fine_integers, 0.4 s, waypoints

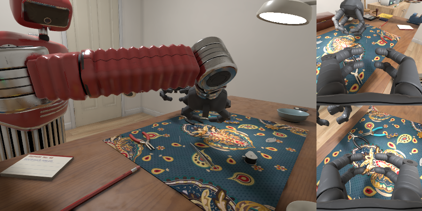R 736 -253 67, 20 74 -64, 97 -26 0, 24, tips 18 -20 130, 18 20 130, -18 20 130, -18 -20 131. L 660 -115 92, -8 -92 -38, -100 9 -1, 24, tips 18 20 131, 18 -20 131, -18 -20 131, -18 20 131. Camera 593 -757 222, 0 97 -25, 100 0 2
73620,-25275,6659,-19517,-14940,-9057,2391,1842,-1984,13030,1842,2007,13033,-1842,2007,13033,-1842,-2006,13079,65977,-11485,9187,14052,-15436,9546,2364,1842,1968,13091,1842,-1995,13067,-1842,-1995,13067,-1842,1994,13067

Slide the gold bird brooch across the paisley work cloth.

74637,-22989,4118,-19514,-14942,-9052,2413,1842,-2015,12958,1842,2011,13011,-1842,2011,13011,-1842,-2021,13051,66003,-11501,9195,14052,-15433,9544,2419,1842,1963,13099,1842,-2020,13076,-1842,-2020,13076,-1842,2019,13075
